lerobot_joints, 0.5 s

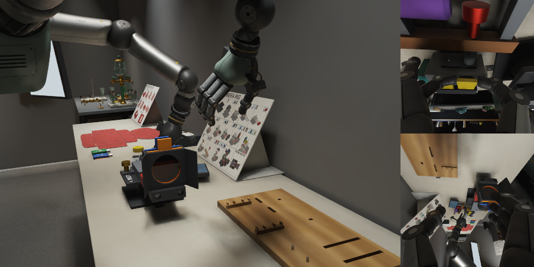R joints 126 77 -127 107 -71 32 -56, 456 -355 278, 0 47 -88, -100 0 0, 80, tips 0 -50 145, 23 48 147, 0 48 147, -23 48 146. L joints 87 2 -132 61 -73 34 -148, 485 126 44, -43 16 -89, -42 -91 4, 30, tips 0 24 129, 23 -85 141, 0 -23 130, -23 -86 141. Torso joints 879. Base. Camera -4 -1038 406, 48 85 -21, 86 -50 -5
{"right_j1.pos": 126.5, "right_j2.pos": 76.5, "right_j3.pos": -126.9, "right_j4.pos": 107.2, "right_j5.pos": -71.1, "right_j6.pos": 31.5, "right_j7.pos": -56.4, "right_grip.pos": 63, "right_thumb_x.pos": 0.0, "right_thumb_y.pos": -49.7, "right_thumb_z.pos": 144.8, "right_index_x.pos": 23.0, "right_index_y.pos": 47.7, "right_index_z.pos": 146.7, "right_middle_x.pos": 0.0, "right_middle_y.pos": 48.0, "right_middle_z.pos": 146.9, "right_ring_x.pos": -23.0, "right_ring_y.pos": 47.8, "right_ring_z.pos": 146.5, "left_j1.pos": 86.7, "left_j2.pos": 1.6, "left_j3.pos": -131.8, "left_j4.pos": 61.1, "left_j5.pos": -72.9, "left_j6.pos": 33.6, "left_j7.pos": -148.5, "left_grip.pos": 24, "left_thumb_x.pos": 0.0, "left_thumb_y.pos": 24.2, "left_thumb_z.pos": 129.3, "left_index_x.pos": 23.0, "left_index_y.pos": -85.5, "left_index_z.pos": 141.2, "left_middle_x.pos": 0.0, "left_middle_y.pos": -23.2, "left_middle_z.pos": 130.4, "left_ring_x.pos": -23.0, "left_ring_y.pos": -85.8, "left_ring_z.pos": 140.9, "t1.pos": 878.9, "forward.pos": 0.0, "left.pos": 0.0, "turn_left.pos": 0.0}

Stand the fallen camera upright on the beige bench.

{"right_j1.pos": 126.5, "right_j2.pos": 76.5, "right_j3.pos": -126.9, "right_j4.pos": 107.2, "right_j5.pos": -71.1, "right_j6.pos": 31.5, "right_j7.pos": -56.4, "right_grip.pos": 63, "right_thumb_x.pos": 0.0, "right_thumb_y.pos": -49.5, "right_thumb_z.pos": 144.7, "right_index_x.pos": 23.0, "right_index_y.pos": 47.7, "right_index_z.pos": 146.8, "right_middle_x.pos": 0.0, "right_middle_y.pos": 48.3, "right_middle_z.pos": 146.8, "right_ring_x.pos": -23.0, "right_ring_y.pos": 47.1, "right_ring_z.pos": 146.8, "left_j1.pos": 86.8, "left_j2.pos": 2.0, "left_j3.pos": -131.5, "left_j4.pos": 62.1, "left_j5.pos": -72.9, "left_j6.pos": 33.1, "left_j7.pos": -148.0, "left_grip.pos": 11, "left_thumb_x.pos": 0.0, "left_thumb_y.pos": 20.3, "left_thumb_z.pos": 127.9, "left_index_x.pos": 23.0, "left_index_y.pos": -85.8, "left_index_z.pos": 141.0, "left_middle_x.pos": 0.0, "left_middle_y.pos": -18.0, "left_middle_z.pos": 128.6, "left_ring_x.pos": -23.0, "left_ring_y.pos": -85.3, "left_ring_z.pos": 141.2, "t1.pos": 878.9, "forward.pos": -0.1, "left.pos": 0.0, "turn_left.pos": 0.0}
